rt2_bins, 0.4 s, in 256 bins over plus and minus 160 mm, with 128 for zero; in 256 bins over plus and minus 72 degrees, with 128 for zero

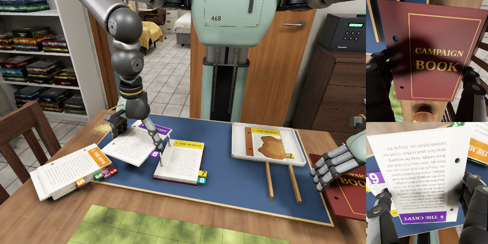R 525 -250 115, 0 -2 -100, -28 -96 2, 126, tips 0 -77 144, 23 67 147, 0 68 147, -23 68 147. L 615 293 120, 0 -4 -100, 4 100 -4, 126, tips 0 79 143, 23 -72 146, 0 -71 146, -23 -71 146. Base. Camera 1013 -24 506, -83 -15 -54, -17 99 -1

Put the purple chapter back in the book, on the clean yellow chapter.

0 105 204 126 128 128 149 29 128 128 128 128 128 128 128 128 128 128 128 128 128 128 128 128 128 128 18 128 128 128 128 128 128 128 128 128 128 128 128 128 128 128
